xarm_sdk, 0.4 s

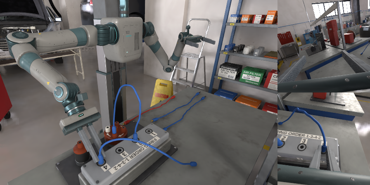R 556 -695 132, 72 -10 -69, -14 -99 0, 16. L 552 269 379, 85 -52 -7, -52 -85 -10, 128. Base. Camera 913 -937 573, -55 71 -44, 79 62 1
right.set_servo_cartesian([556.0, -695.3, 131.6, -180.0, -46.7, -7.9])
right.set_gripper_position(108)
left.set_servo_cartesian([552.4, 269.3, 379.1, -124.9, -82.8, -86.5])
left.set_gripper_position(850)
base.move(0.0, 0.0, 0.0)

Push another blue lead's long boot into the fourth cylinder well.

right.set_servo_cartesian([554.6, -694.5, 115.3, -179.9, -46.1, -8.0])
right.set_gripper_position(0)
left.set_servo_cartesian([552.1, 270.1, 379.3, -124.5, -82.8, -86.9])
base.move(0.1, 0.1, 0.0)
